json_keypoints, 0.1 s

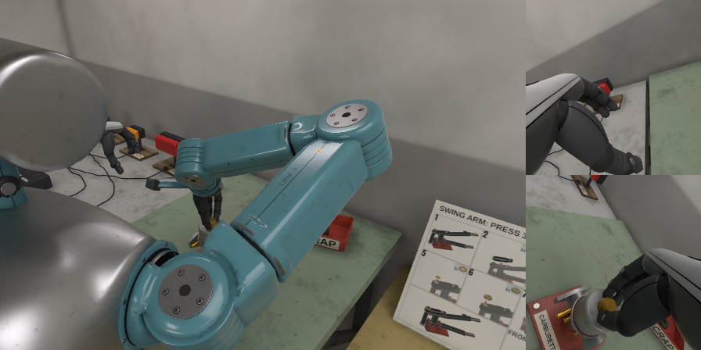R 457 -72 975, 0 0 -100, 99 16 0, 16, tips 14 31 124, 21 62 125, 4 62 125. L 555 200 1042, 22 -24 -95, -97 -13 -19, 70, tips 16 -4 124, 22 -89 125, 4 -89 125. Base. Camera -172 -392 1460, 84 26 -47, 30 -95 1
{"right": {"points": [456.8, -72.1, 1094.6, 439.0, -74.9, 974.6, 474.8, -69.2, 974.6], "thumb": [13.5, 31.1, 123.7], "index": [21.4, 62.4, 125.1], "middle": [4.3, 62.2, 125.0]}, "left": {"points": [528.1, 228.6, 1155.7, 510.7, 193.9, 1033.5, 598.3, 205.7, 1051.0], "thumb": [15.7, -3.9, 124.4], "index": [21.6, -88.7, 125.3], "middle": [4.1, -89.3, 125.3]}, "base": [0.0, 0.0, 0.000]}

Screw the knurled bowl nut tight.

{"right": {"points": [458.2, -71.7, 1095.6, 448.2, -68.1, 975.6, 468.3, -75.4, 975.6], "thumb": [17.7, 46.2, 118.7], "index": [20.4, 51.7, 121.5], "middle": [3.9, 57.8, 123.9]}, "left": {"points": [528.0, 229.0, 1155.6, 510.7, 194.2, 1033.4, 598.2, 206.0, 1050.9], "thumb": [15.7, -3.4, 124.4], "index": [21.5, -88.9, 125.3], "middle": [4.2, -89.7, 125.3]}, "base": [0.0, 0.1, 0.000]}
